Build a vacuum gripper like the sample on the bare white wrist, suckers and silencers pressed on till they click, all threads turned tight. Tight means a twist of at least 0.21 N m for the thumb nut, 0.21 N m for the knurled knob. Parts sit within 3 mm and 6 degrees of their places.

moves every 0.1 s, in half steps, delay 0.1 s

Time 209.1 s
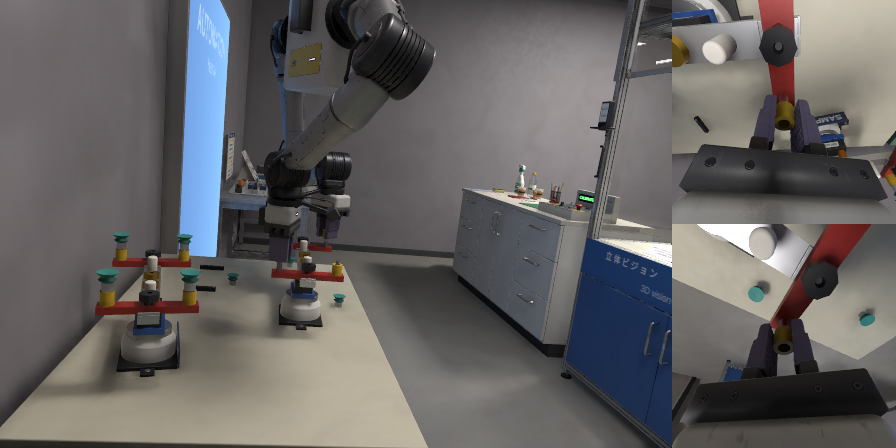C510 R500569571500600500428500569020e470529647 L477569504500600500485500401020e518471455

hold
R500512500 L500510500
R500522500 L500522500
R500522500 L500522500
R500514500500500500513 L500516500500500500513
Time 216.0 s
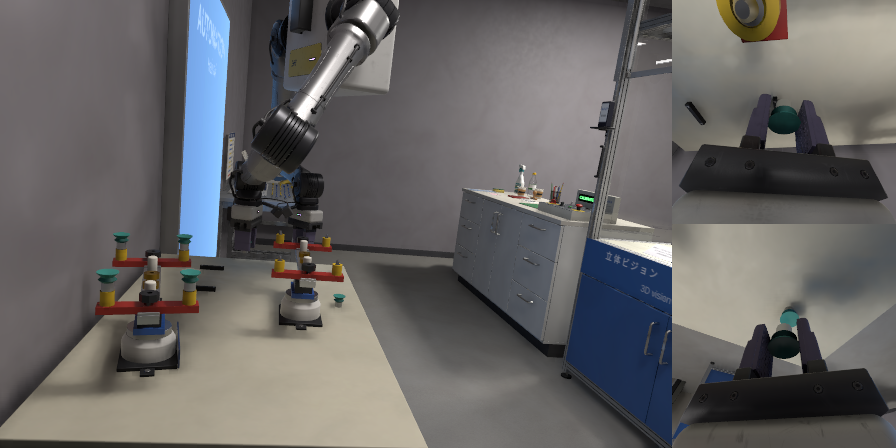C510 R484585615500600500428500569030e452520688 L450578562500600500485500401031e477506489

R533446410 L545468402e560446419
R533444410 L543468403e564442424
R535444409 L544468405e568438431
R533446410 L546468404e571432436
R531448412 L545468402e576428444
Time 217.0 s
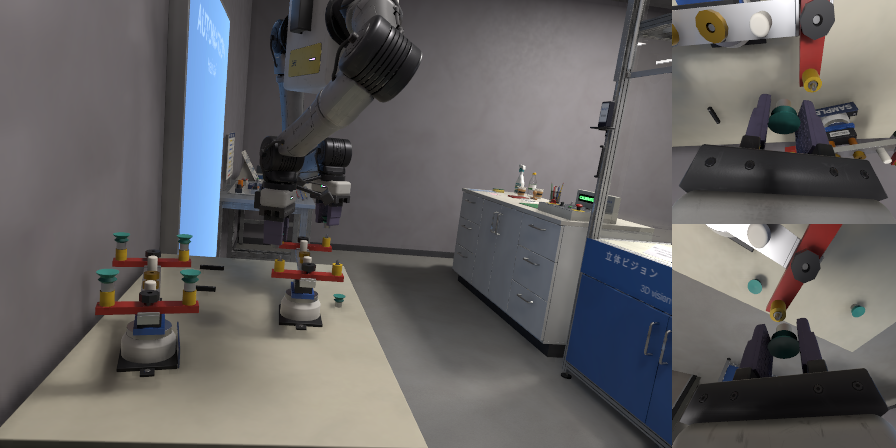C510 R500559572500600500428500569030e470529647 L474560510500600500485500401031e515470455

R501498498 L511494478
L505496488
hold
R500500500 L499500498
hold
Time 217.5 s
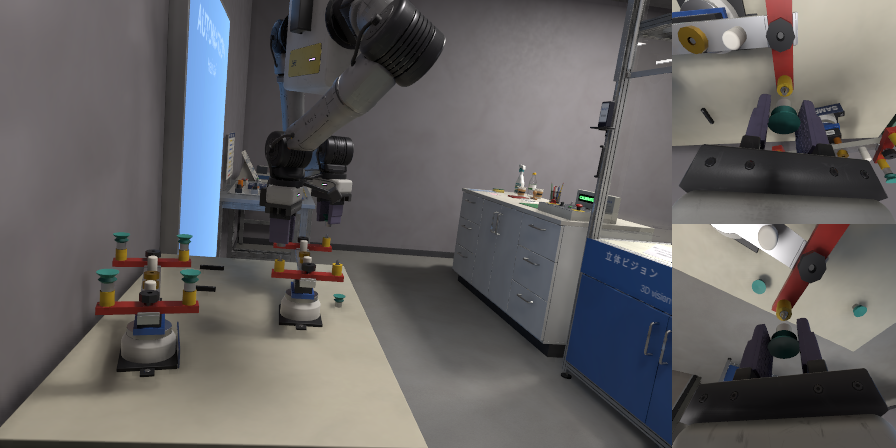C510 R500558571500600500428500569030e471529646 L477558504500600500485500401031e521465453

hold
R499512498 L502510499
R499522498 L502522499
R498522501 L502524499
R498520501 L500520500
R500518500 L500516500
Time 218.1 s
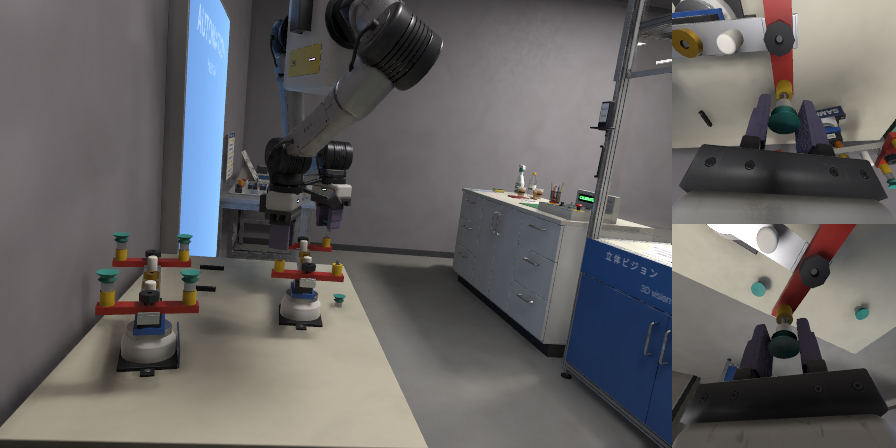C510 R500562571500600500428500569030e471529646 L477562503500600500485500401031e520467454

R499514498 L500512500
L500508500
hold
R500500500
hold
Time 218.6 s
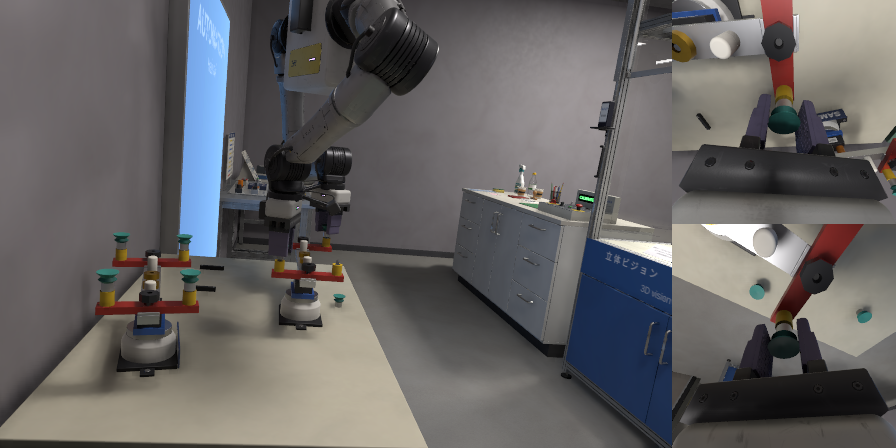C510 R500565571500600500428500569030e471529646 L477565503500600500485500401031e519469454

hold
R500506500 L500506500
R500514500 L500514500
R500516500 L500516500
R500522500 L500520500
L500520500
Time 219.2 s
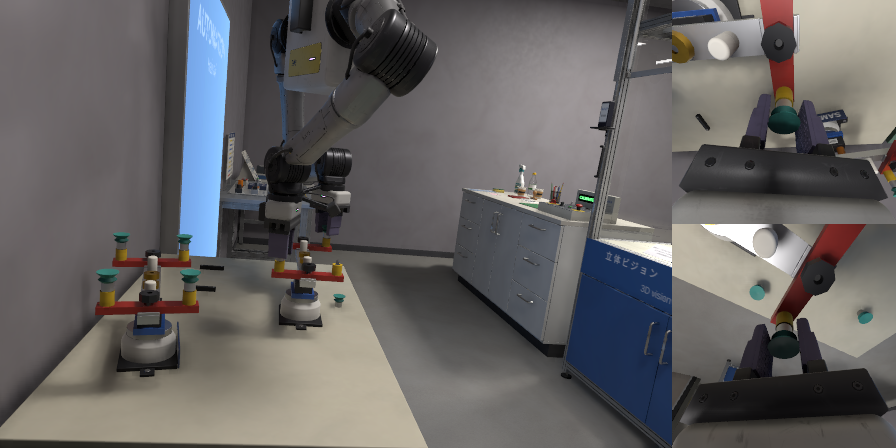C510 R500566571500600500428500569030e471529647 L477566504500600500485500401031e519469454

hold
hold
hold
R500508500 L502506499
R500498500 L502496499
R500494500 L502494499
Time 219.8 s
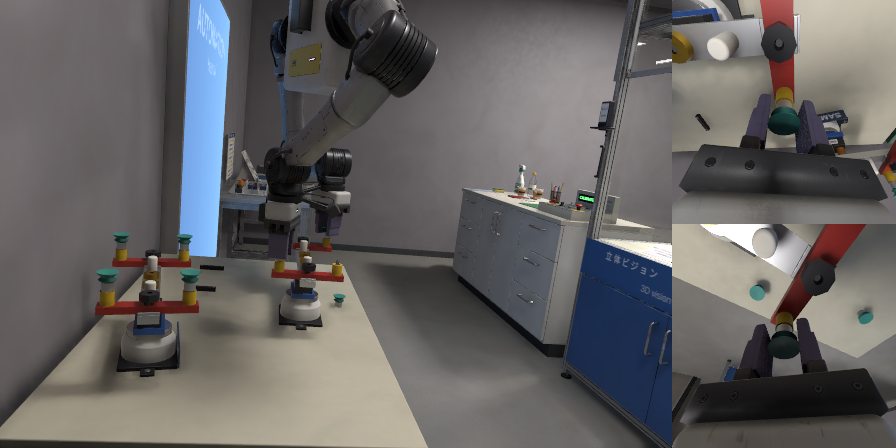C510 R500566571500600500428500570030e471529647 L477566504500600500485500401031e519470454

hold
hold
R500494500502500499514 L502494499500500500514
hold
hold
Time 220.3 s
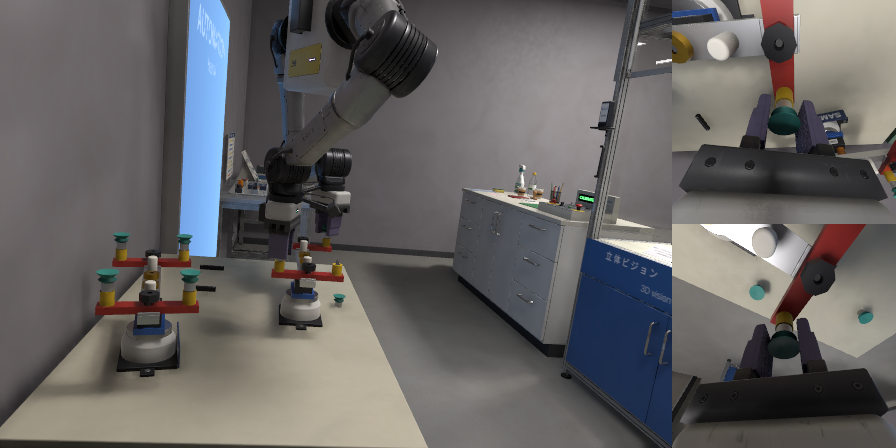C510 R500566571500600500428500570030e471529647 L477566504500600500485500401031e519470454

hold
hold
hold
R500490500 L498490501
R500466500 L498470501
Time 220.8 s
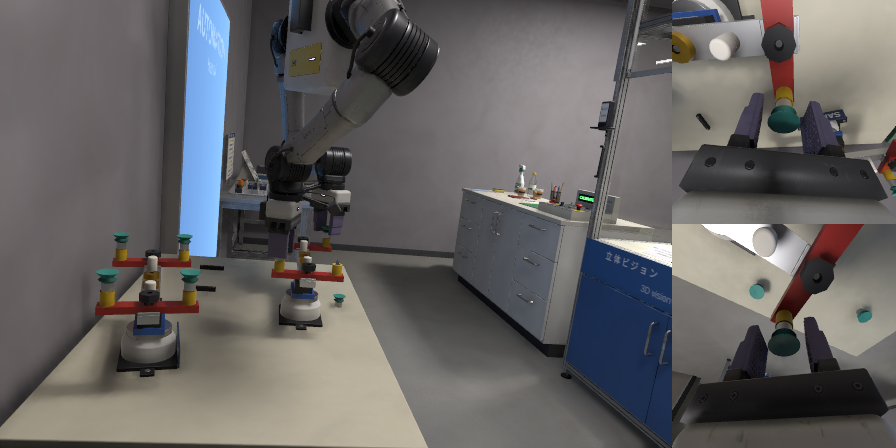C510 R500565571500600501428500569044e471529646 L477565504500600500485500401045e520469454

R501448502500500500505e498500492 L500450500498500501505e510472491
R498442507 L503440503
R492460529 L513454517501500504500
R487494564 L534486540502500508500
R482524590 L551518563502500508500
